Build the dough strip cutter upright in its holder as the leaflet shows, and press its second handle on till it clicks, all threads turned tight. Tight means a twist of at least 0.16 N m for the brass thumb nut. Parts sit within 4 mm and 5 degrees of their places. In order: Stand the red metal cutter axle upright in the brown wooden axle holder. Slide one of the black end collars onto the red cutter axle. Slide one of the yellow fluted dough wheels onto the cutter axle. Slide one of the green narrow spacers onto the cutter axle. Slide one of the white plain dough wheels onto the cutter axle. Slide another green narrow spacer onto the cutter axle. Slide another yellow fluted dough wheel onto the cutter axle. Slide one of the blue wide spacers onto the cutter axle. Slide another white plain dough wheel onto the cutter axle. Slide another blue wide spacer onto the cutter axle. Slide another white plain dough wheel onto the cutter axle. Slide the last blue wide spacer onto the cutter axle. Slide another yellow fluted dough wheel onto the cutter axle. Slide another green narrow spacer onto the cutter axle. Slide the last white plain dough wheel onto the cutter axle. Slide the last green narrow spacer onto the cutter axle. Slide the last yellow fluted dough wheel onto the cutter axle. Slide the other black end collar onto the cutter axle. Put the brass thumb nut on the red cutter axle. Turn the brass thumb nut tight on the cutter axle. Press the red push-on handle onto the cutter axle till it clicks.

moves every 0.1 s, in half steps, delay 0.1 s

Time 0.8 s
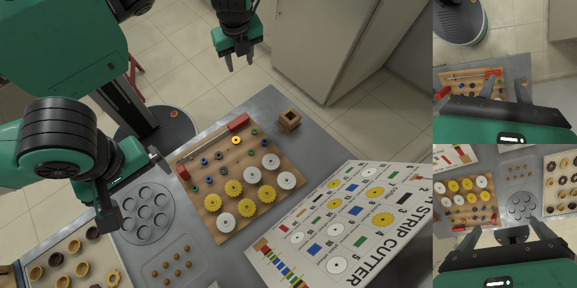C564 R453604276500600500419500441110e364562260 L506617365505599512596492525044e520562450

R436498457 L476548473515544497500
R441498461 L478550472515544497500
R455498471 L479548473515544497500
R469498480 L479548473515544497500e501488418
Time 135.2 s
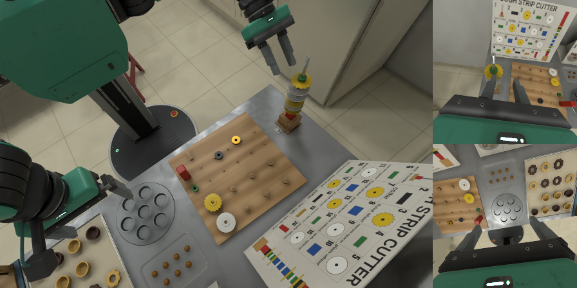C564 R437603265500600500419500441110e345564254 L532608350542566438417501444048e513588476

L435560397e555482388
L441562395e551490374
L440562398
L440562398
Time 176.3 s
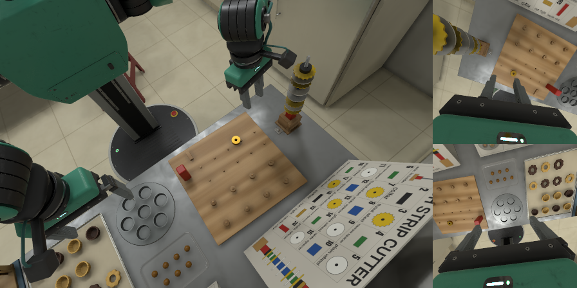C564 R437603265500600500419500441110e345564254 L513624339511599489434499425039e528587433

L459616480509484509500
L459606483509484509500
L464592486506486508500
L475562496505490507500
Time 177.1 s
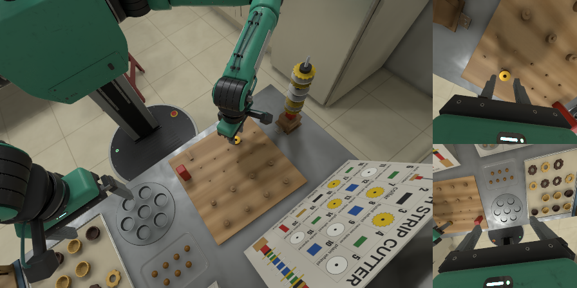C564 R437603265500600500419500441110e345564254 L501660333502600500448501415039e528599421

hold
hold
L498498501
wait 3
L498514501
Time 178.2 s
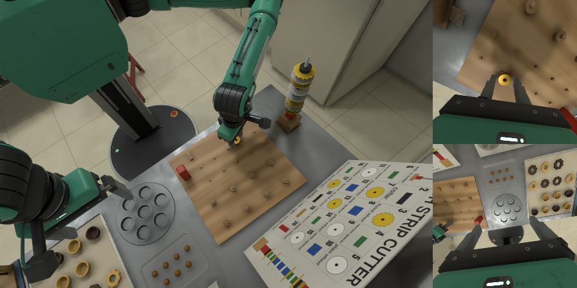C564 R437603265500600500419500441110e345564254 L501666333501600500448501415039e528602421

L498506501
hold
hold
L497496500500500500460
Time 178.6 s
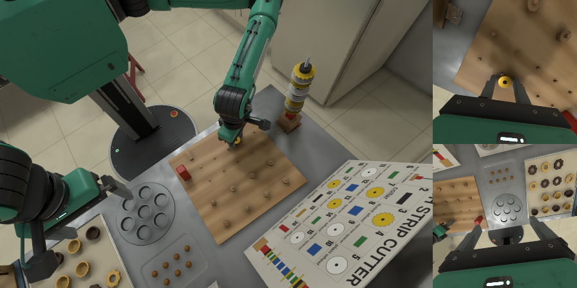C564 R437603265500600500419500441110e345564254 L501668333502600500448501415039e528603421

hold
hold
L498498501
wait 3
L498478501
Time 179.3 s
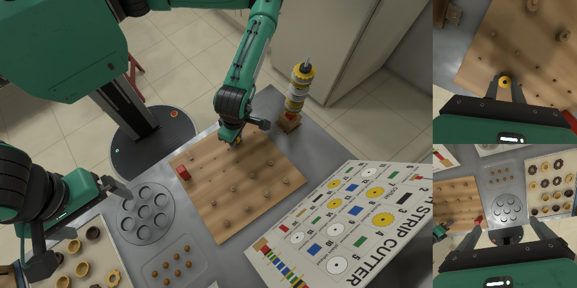C564 R437603265500600500419500441110e345564254 L501668333501600500448501415027e528603421

L501454502e503480500
L508428504500506500500e503468505
L519408506500514500500e503462508
L535396512500516500500e503458518
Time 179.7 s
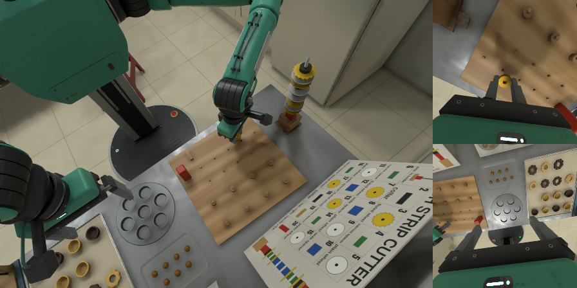C564 R437603265500600500419500441110e345564254 L502659334501600500446501416027e528599422

L547392518500516500500
L553392519500516500500
L554392521502514499500
L554392521502514499500
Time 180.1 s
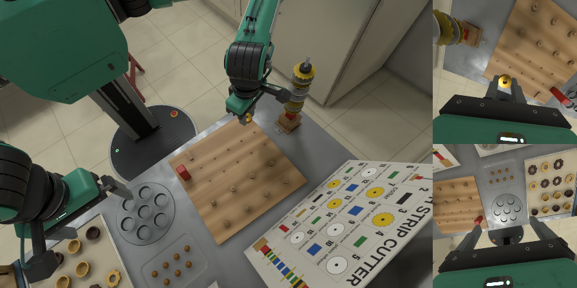C564 R437603265500600500419500441110e345564254 L511636337501600499436500423027e528590428

L553392519500516500500
L553392519500516500500e498464504
L554392521500516497500e497460500
L557394521500516497500e497458495
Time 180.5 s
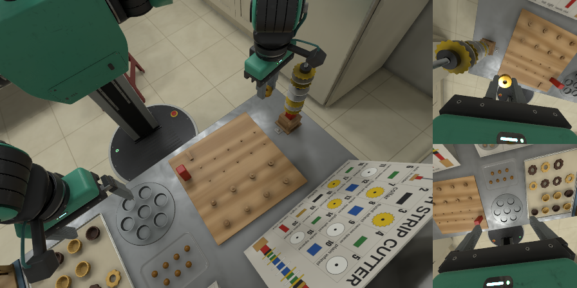C564 R437603265500600500419500441110e345564254 L524612342501600500428500431027e528583431

L559404522502516499500e493444500
L569434525502514499500e492450506
L569470525499512498500e496480508
L548502520499510498500
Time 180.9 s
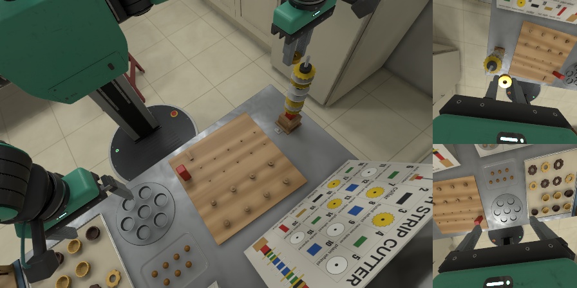C564 R437604265500600500419500441110e345564254 L538592347501600500420501440027e526572432

L521518509
L504514502502502499500
hold
hold
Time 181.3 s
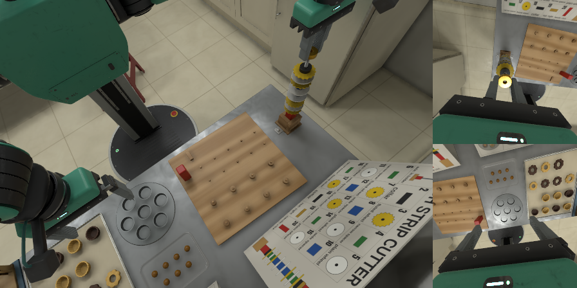C564 R437603265500600500419500441110e345564254 L545595350501600500417501444027e526573434

hold
L498500501
L498504501
L496506501
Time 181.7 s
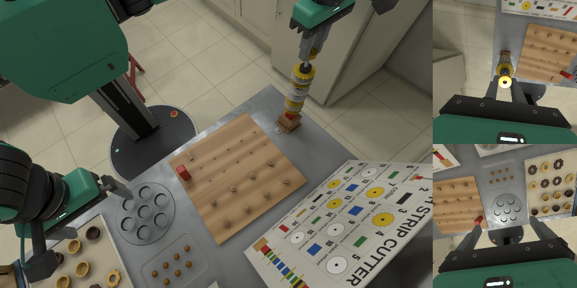C564 R437603265500600500419500441110e345564254 L545595350501600500417501444027e526573434

L496508501
L497508500500482500500
L497504500498442501500
L496500501500412500500e499494498
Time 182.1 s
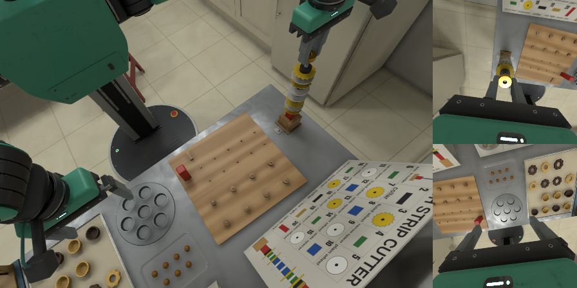C564 R437603265500600500419500441110e345564254 L545597350501600501420501440027e527574434

L496500501500404500500
L496500501499404498500
L498500501500404500500
L498500501500402500500e501496494
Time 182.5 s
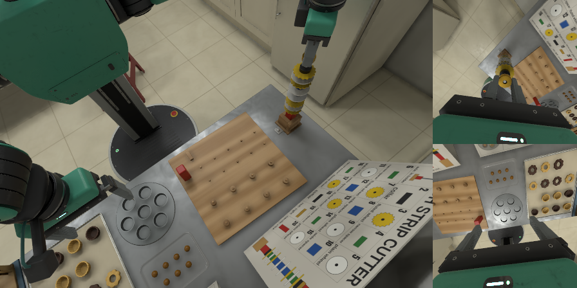C564 R437603265500600500419500441110e345564254 L545598350501600500478500402027e526574435

L497502500502404499500
L496500501502404499500
L496500501500402500500e499496496
L497500500500402500500
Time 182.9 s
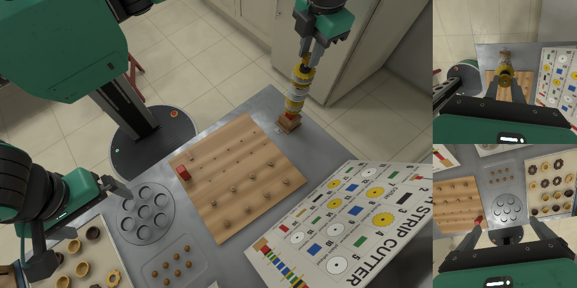C564 R437603265500600500419500441110e345564254 L545599350501600501550500413027e526574435

L498500501500402500500
L497502502500404500500e500496497
L496502501500404500500
L496500501500404500500
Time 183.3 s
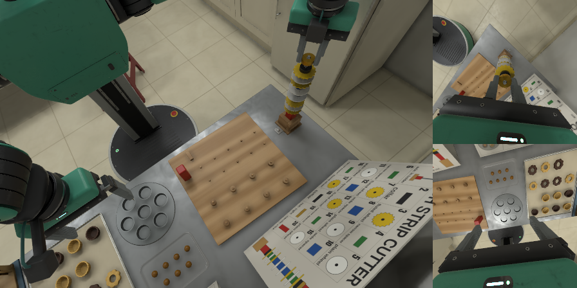C564 R437603265500600500419500441110e345564254 L545600350501600501596499471027e526573436

L497500500500402500500
L498500501500402500500e499494498
L497500502500404500500
L496500501499422498500
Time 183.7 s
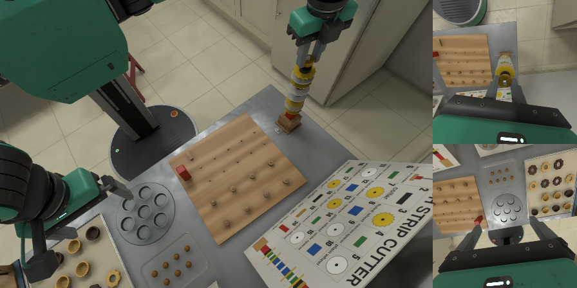C564 R437604265500600500419500441110e345564254 L545601350500600500590499544027e526572436

L497506500499460498500
L497508500500490500500
L497508502
L497506502
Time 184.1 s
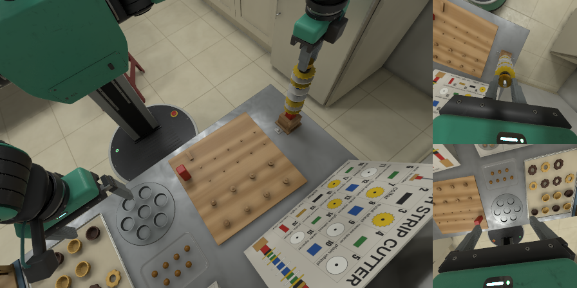C564 R437603265500600500419500441110e345564254 L545602349501600500568499573027e526573436

L497498500
L497498500
hold
hold
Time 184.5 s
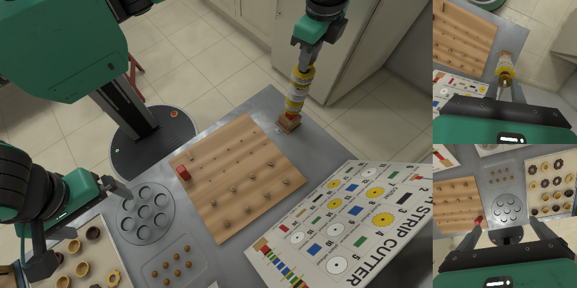C564 R437604265500600500419500441110e345564254 L545602349501600500569499573027e526573436

hold
hold
L497498502500506500500
L497498502500542500500
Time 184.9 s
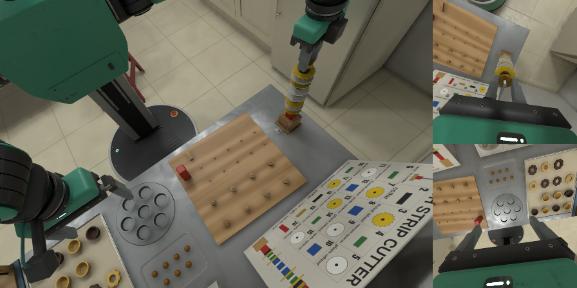C564 R437603265500600500419500441110e345564254 L545602349501600500569499572027e526573436

L496498501500580500500
L496498501501596502500
L498498501501598502500e501500494
L497498502500598500500
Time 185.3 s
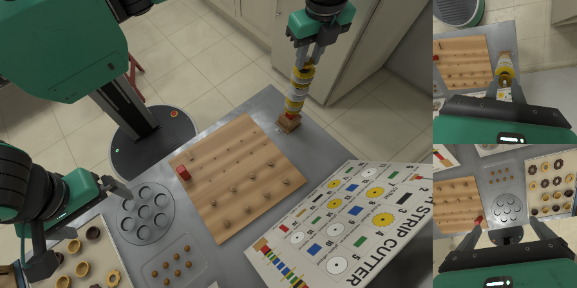C564 R437603265500600500419500441110e345564254 L545602349501600500598499521027e526574436

L496498501500600500500
L496498501502600499500e500498493
L497498500502600499500
L498498501500598500500
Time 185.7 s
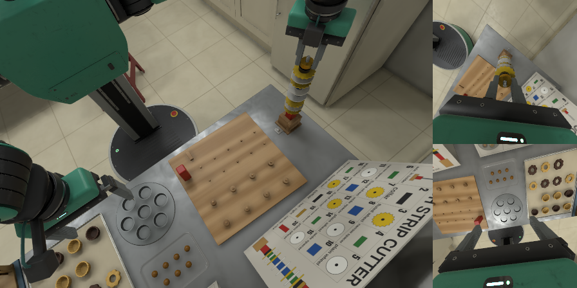C564 R437604265500600500419500441110e345564254 L545602349501600500585499448027e526574436

L498498501500598500500
L497498502500598500500e501500494
L496498501500598500500
L497498500500598500500
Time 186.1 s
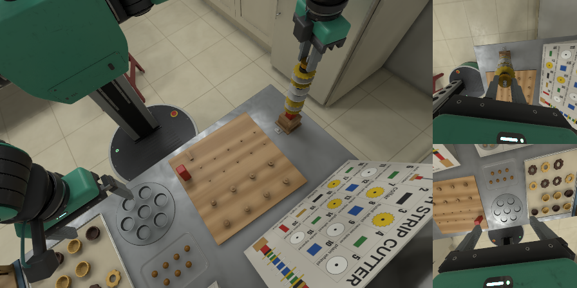C564 R437603265500600500419500441110e345564254 L545602350501600500527500404027e526575436

L497498500500600500500
L496498501500600500500e500500497
L496498501500598500500
L498498501500598500500
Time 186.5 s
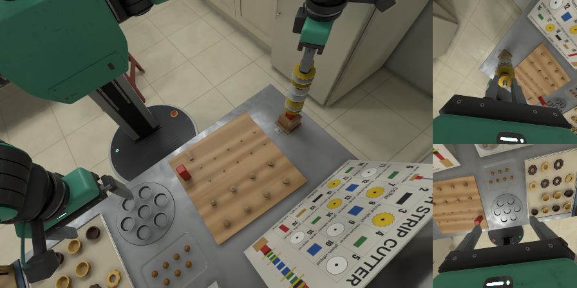C564 R437603265500600500419500441110e345564254 L545602350501600500453501412027e527576436

L498498501500594500500
L497498500500556500500e499496498
L496498501500520500500
hold
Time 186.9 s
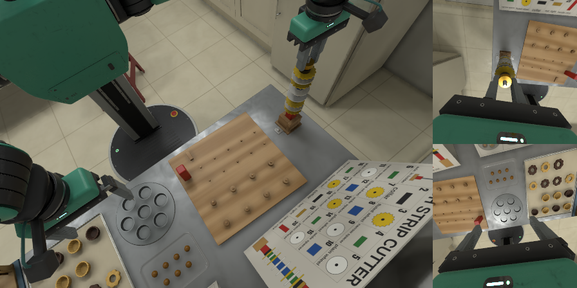C564 R437604265500600500419500441110e345564254 L545602350501600500414501448027e527576435

hold
L497498500500498500511
hold
hold
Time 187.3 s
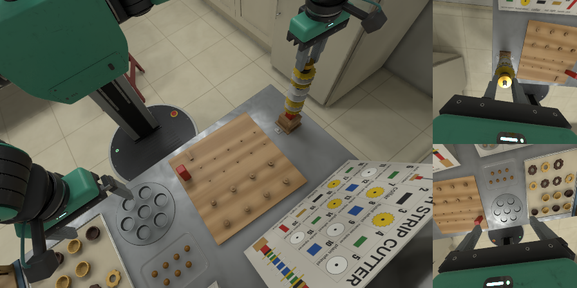C564 R437603265500600500419500441110e345564254 L545602349501600500414501448038e527576436

hold
L497498502500494500500
L497498502500458500500
L497496500500418500500
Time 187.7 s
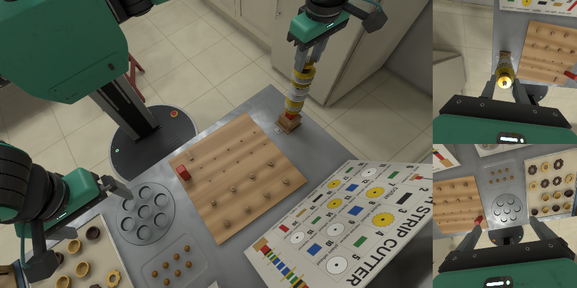C564 R437603265500600500419500441110e345564254 L545602350501600500418501443038e527576436

L497496500499400498500
L497498500499398498500e500496497
L497498502500400500500
L497496502500398500500
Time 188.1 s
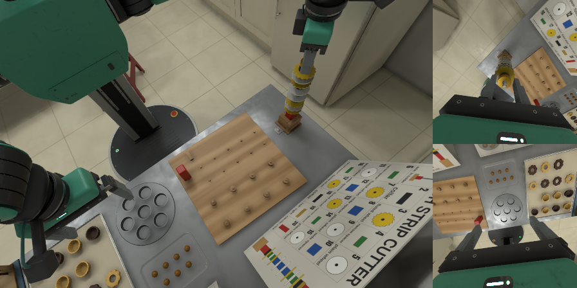C564 R437603265500600500419500441110e345564254 L545602349501600500479500402038e527576436

L497498500500398500500e499494496
L497498500500398500500
L496496501500398500500
L497496502500398500500
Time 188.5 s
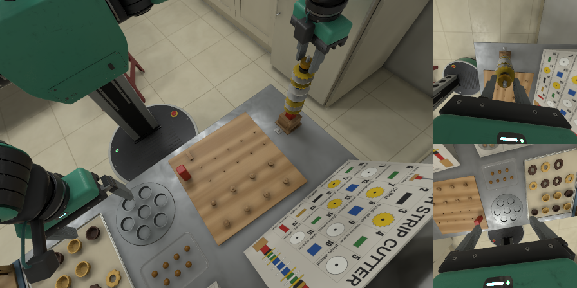C564 R437603265500600500419500441110e345564254 L545602349501600500554499416038e526575436

L498498501500398500500e499492496
L497498500500398500500
L497496500500398500500
L496498501500398500500
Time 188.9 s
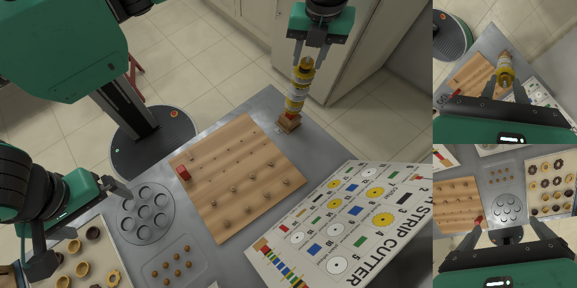C564 R437603265500600500419500441110e345564254 L545602349501600500598499479038e526574436

L497498502500398500500
L498498501500398500500e499492496
L497498500500398500500
L496496501500398500500
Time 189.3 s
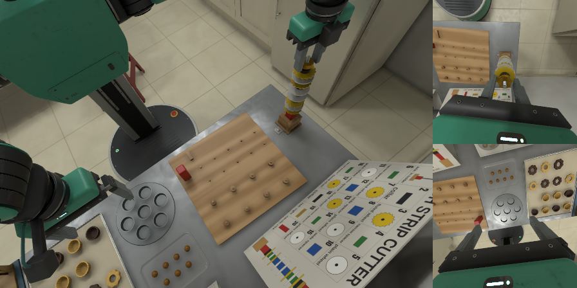C564 R437603265500600500419500441110e345564254 L545602350501600500584499554038e526574436

L496496501500398500500
L498496501500398500500e499492496
L498498501500398500500
L496498501500398500500
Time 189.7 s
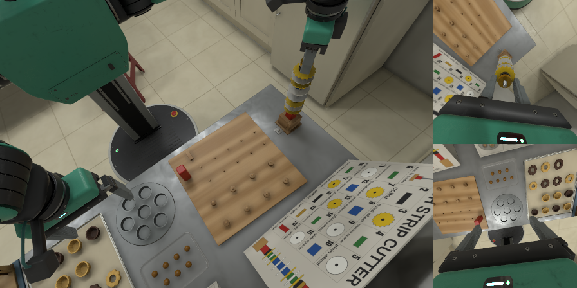C564 R437603265500600500419500441110e345564254 L545602350501600500521500598038e526573436

L496498501500398500500
L497496500500398500500e499492496
L497496500500398500500
L497496500499398498500
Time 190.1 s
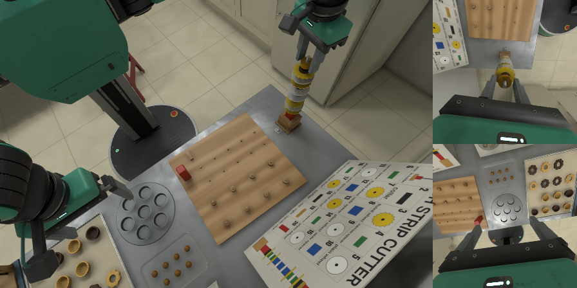C564 R437603265500600500419500441110e345564254 L545602349501600500446500584038e526572437

L498498501499398498500
L497498502500406500500e499492498
L496498501500442500500
L497496500500480500500
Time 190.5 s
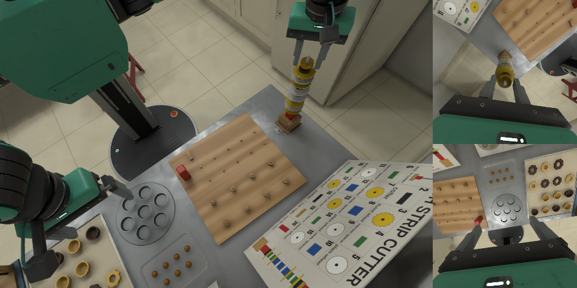C564 R437603265500600500419500441110e345564254 L545602350501600500404501527038e526571437

hold
L498498501500500500462
hold
hold
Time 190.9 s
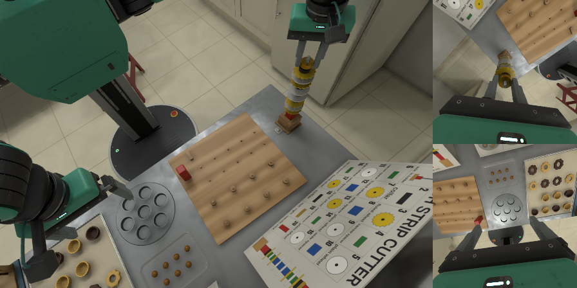C564 R437603265500600500419500441110e345564254 L545602349501600500403501524027e526571437

hold
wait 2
L496498501499544498500
L496498501499588498500
L497498500500600500500
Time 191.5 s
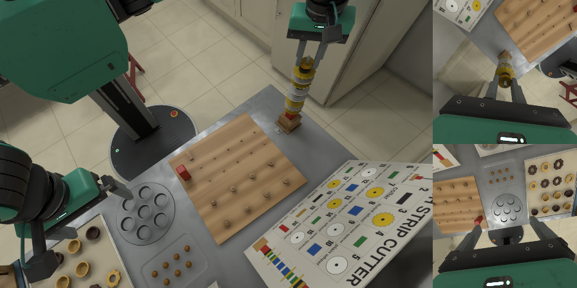C564 R437603265500600500419500441110e345564254 L545602350501600500407501537027e526571437

L497498500500600500500e501500494
L496498501500602500500
L496498501500602500500
L497498500500602500500
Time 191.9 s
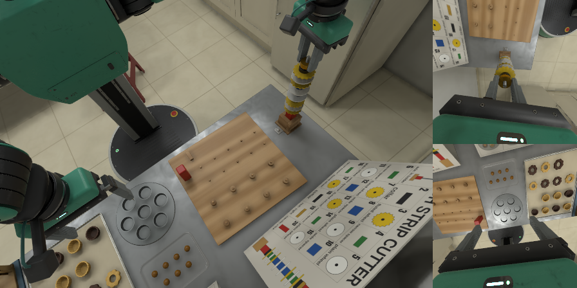C564 R437603265500600500419500441110e345564254 L545602350501600500460500592027e526572437

L497498500500604500500e501502494
L496498501500602500500
L497498502500602500500
L498498501500602500500e501502494
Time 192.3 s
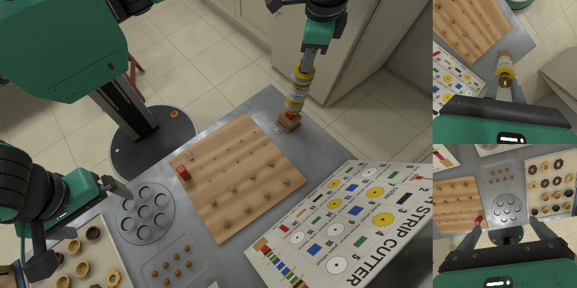C564 R437603265500600500419500441110e345564254 L545602349501600500537499593027e526573436

L497498500500602500500
L496498501500602500500
L496498501500602500500e501500494
L497498500500602500500
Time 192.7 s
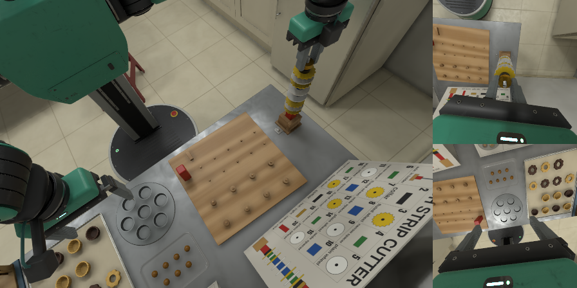C564 R437603265500600500419500441110e345564254 L545602350501600500592499540027e526574436

L497498500501602502500
L497498500501602502500e501502494
L496498501500602500500
L497498502500602500500
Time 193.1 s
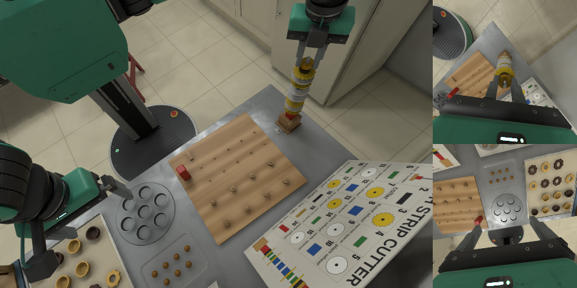C564 R437603265500600500419500441110e345564254 L545602349501600500593499464027e526574436

L497498502500602500500e501502494
L496498501500602500500
L496498501500604500500
L497498500501602502500e501502492
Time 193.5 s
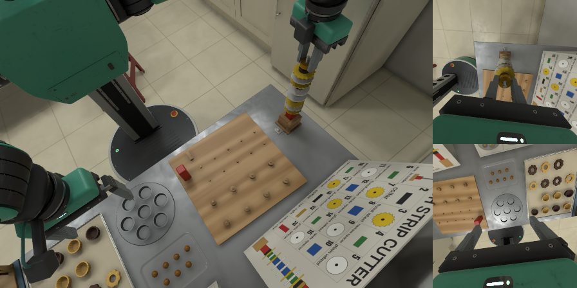C564 R437603265500600500419500441110e345564254 L545602350501600500540499408027e526575436

L497498500500602500500
L496498501500602500500
L497498502500602500500e501502494
L497498502500600500500
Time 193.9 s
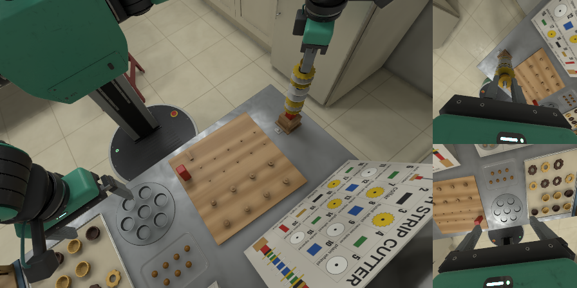C564 R437603265500600500419500441110e345564254 L545602349501600500463500407027e527576436

L497498502500594500500
L497498500500560500500e499494496
hold
hold
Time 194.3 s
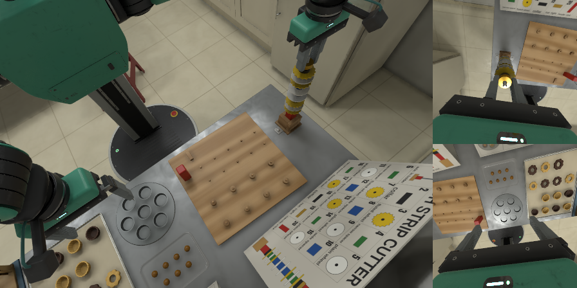C564 R437603265500600500419500441110e345564254 L545602349501600500415501447027e527576436

hold
L497498502500500500511
hold
hold
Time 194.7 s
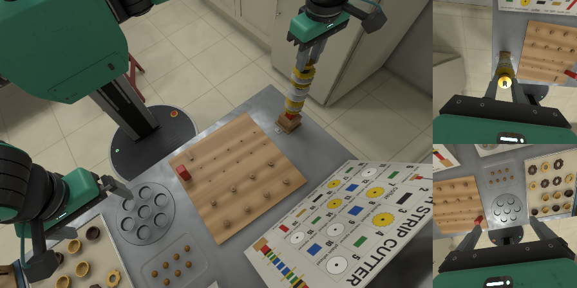C564 R437603265500600500419500441110e345564254 L545603350501600500414501448038e526576436

hold
L497498500500476500500
L497498500500436500500
L497496500502408499500
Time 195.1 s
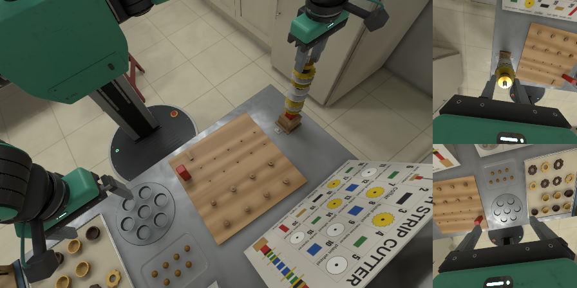C564 R437603265500600500419500441110e345564254 L545603350501600500423500436038e527576436

L496496501502400499500
L496496501500398500500e500498497
L498498501500396500500
L498498501500398500500
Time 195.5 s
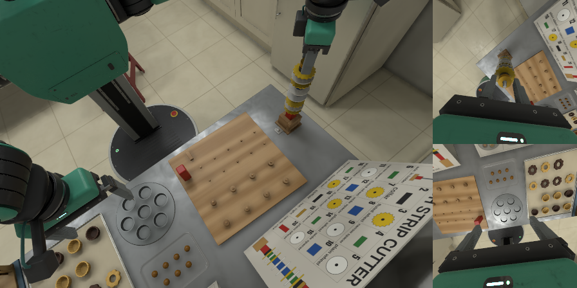C564 R437603265500600500419500441110e345564254 L545602349501600500488500401038e527576436

L496498501500398500500e499494496
L496496501502398499500
L497496500502398499500
L497496500499398498500
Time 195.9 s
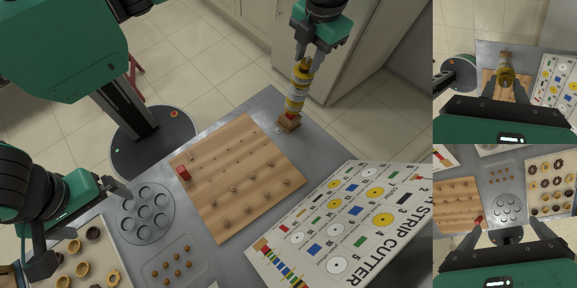C564 R437603265500600500419500441110e345564254 L545602350501600501562500422038e526575436

L498498501499398498500e500496497
L497498502500398500500
L496496501500398500500e499492496
L497498500500398500500
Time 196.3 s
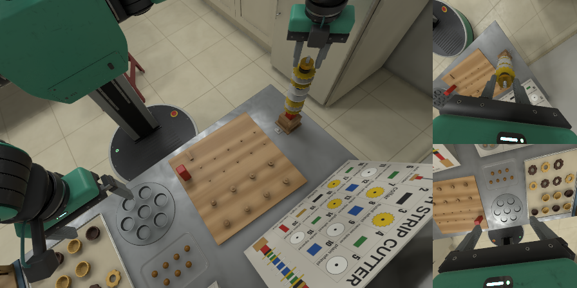C564 R437603265500600500419500441110e345563254 L545603350501600500599499489038e526575436

L497498500500398500500
L497498502500398500500e501498494
L497498502500400500500
L497496500500398500500e499494496
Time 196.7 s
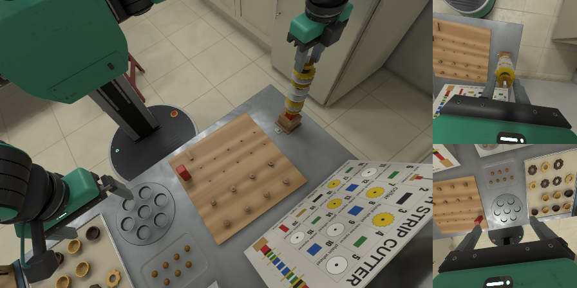C564 R437603265500600500419500441110e345564254 L545603350501600500578499562038e526574436

L497496500500398500500
L497496500500398500500
L497498502500398500500e499494498
L497498502500398500500
